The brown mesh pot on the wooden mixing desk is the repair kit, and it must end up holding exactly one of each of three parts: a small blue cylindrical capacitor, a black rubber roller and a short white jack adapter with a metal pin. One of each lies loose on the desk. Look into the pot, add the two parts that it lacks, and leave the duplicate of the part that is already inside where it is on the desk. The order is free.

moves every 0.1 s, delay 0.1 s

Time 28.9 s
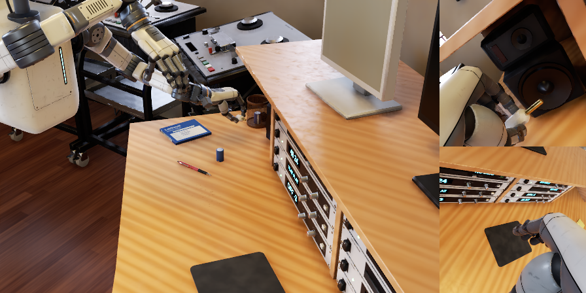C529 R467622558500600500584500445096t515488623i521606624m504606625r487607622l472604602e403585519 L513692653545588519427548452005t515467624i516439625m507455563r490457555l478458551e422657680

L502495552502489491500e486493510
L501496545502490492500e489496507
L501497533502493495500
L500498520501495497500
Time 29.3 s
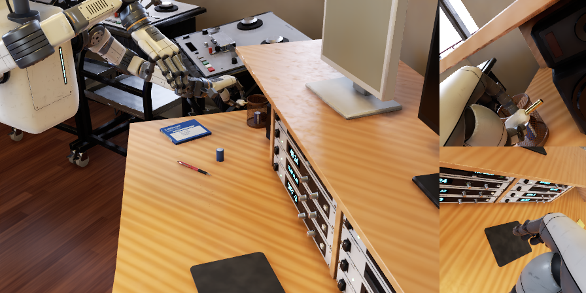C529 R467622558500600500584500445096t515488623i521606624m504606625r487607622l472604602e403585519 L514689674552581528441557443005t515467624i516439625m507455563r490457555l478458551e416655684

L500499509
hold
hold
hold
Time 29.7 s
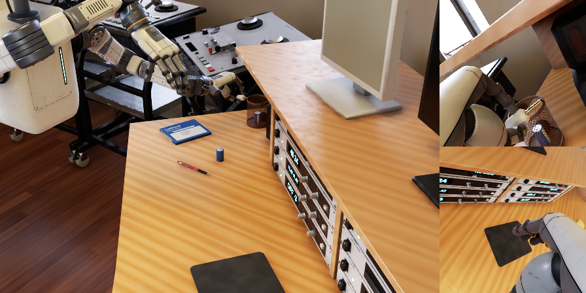C529 R467622558500600500584500445096t515488623i521606624m504606625r487607622l472604602e403585519 L514689678552580530444559441005t515467624i516439625m507455563r490457555l478458551e416655684

L505501507497502499500
L511503515494504499500
L518505522490505499500
L522506527487506499500e504486509
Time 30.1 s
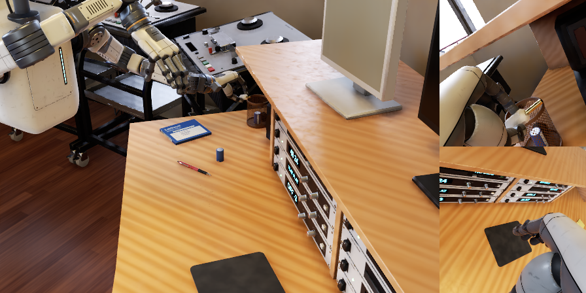C529 R467622558500600500584500445096t515488623i521606624m504606625r487607622l472604602e403585519 L519690684554581520442554439005t515467624i516439625m507455563r490457555l478458551e416653685

L523508528486507499500e508485509
L522509526487506499500e511489505
L518510521489504499500
L513509515491503499500
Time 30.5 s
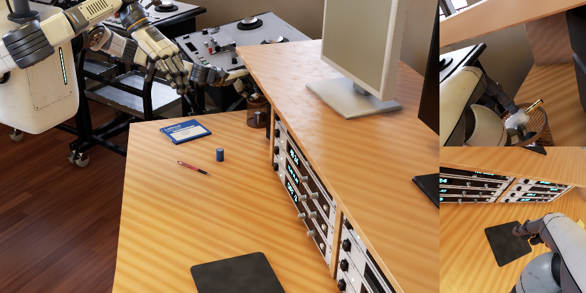C529 R467622558500600500584500445096t515488623i521606624m504606625r487607622l472604602e403585519 L528694694556583499437542435005t515467624i516439625m507455563r490457555l478458551e420648688

L509509510493502499500
L507507507495502499500
L504505504
hold
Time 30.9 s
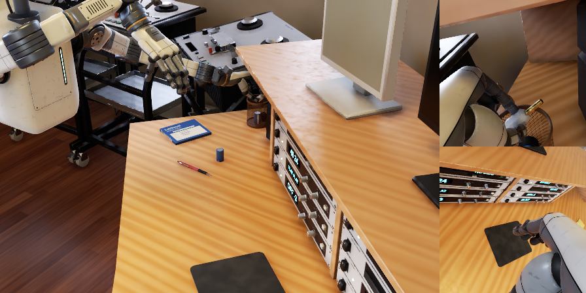C529 R467622558500600500584500445096t515488623i521606624m504606625r487607622l472604602e403585519 L531697697557582491436538433005t515467624i516439625m507455563r490457555l478458551e423648687

hold
Lt502488497
Lt502491498i501509498
L500499500t500497499i500503499
Lt500501500i500499500
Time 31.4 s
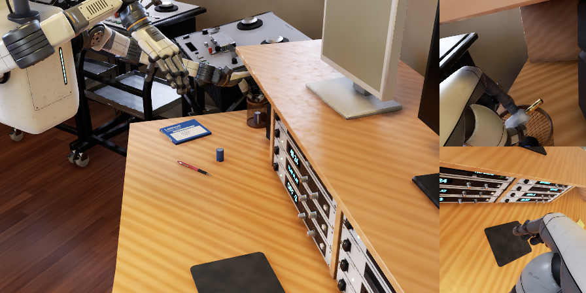C529 R467622558500600500584500445096t515488623i521606624m504606625r487607622l472604602e403585519 L531697697557582491436538433005t516467624i516439625m507455563r490457555l478458551e423648687

L500498500t499503500i500497500
L499497500t500504500i500496500
L497493497500501500500
L493489494501502500500m500501503r500501502l500501501
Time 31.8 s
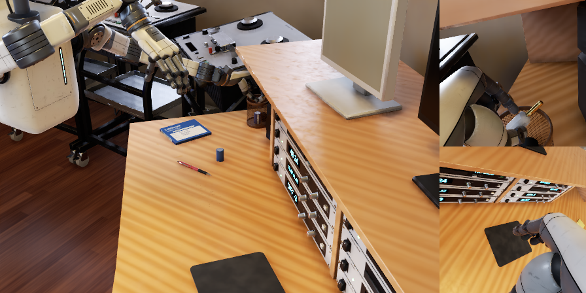C529 R467622558500600500584500445096t515488623i521606624m504606625r487607622l472604602e403585519 L531696697557582491436538433011t515471624i516435625m507455563r490457555l478458551e422647688

L486486487502503499500t500502500i500499500m500501506r500504504l501502505
L478487480504503499500i500499500m500502507r500501505l500501504e477497508
L471490471506504501500m499500506r500501503l501502504
L467491464508504503500m499500505r500500506l500501504
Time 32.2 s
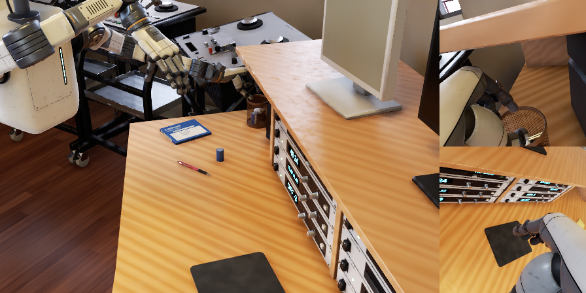C529 R467622558500600500584500445096t515488623i521606624m504606625r487607622l472604602e403585519 L524691690557582493433541438013t515473624i516434625m507457569r490459560l478460555e413645691

L465490461510503504500i499499500m499499504l501501504
L465487460511502505500m500500502l500499503e486495503
L468485461511502505500m500499502r500500502l500500502e495492504
L471484463510502505500l500500501e500493504
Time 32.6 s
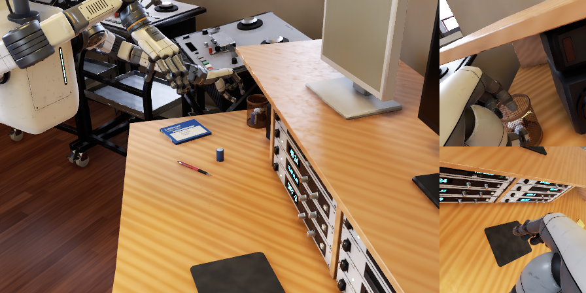C529 R467622558500600500584500445096t515488623i521606624m504606625r487607622l472604602e403585519 L508685673552585503428546447014t515473624i515432625m506457573r490459565l479461559e406644692

L478487472508502504500
L484491480506501503500
L492496490
L498499497
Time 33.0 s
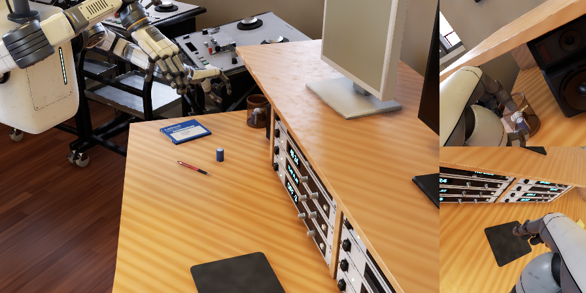C529 R467622558500600500584500445096t515488623i521606624m504606625r487607622l472604602e403585519 L499680662548587512425548454014t515473624i515432625m506456574r490460566l478461560e407643693

hold
hold
L500499500t500507500i500494500
L500498499500500501500t500519500i500482500
Lt500524500i500477500
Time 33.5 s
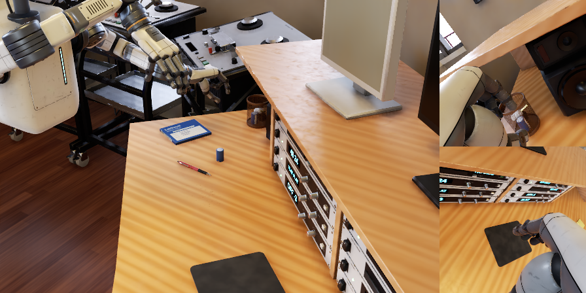C529 R467622558500600500584500445096t515488623i521606624m504606625r487607622l472604602e403585519 L499680662547587512425547454024t515480624i515426625m506456575r490460566l478461560e407643693

hold
hold
hold
hold
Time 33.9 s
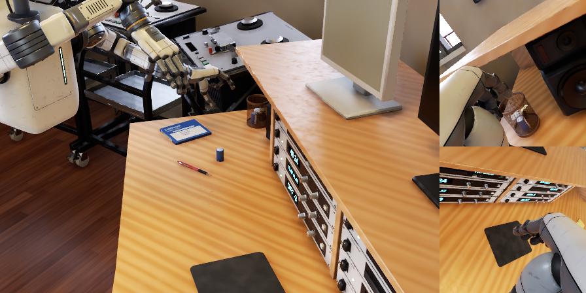C529 R467622558500600500584500445096t515488623i521606624m504606625r487607622l472604602e403585519 L499680662547587512424547454051t515498624i515408625m506456575r490460566l478461560e408643693

hold
hold
hold
hold
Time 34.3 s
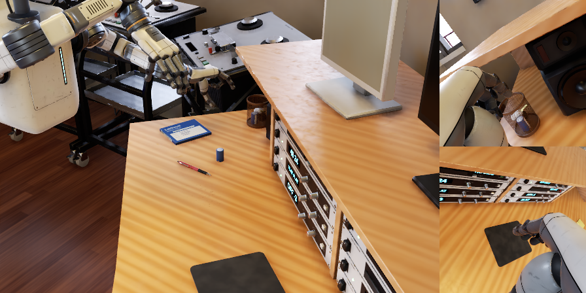C529 R467622558500600500584500445096t515488623i521606624m504606625r487607622l472604602e403585519 L499680662547587512424547454052t515498624i515408625m506456575r490460566l478461560e408643693

hold
hold
hold
hold
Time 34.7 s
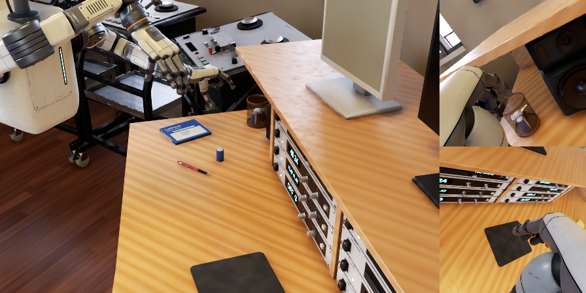C529 R467622558500600500584500445096t515488623i521606624m504606625r487607622l472604602e403585519 L499680662547587512424547454052t515498624i515408625m506456575r490460566l478461560e408643693

done
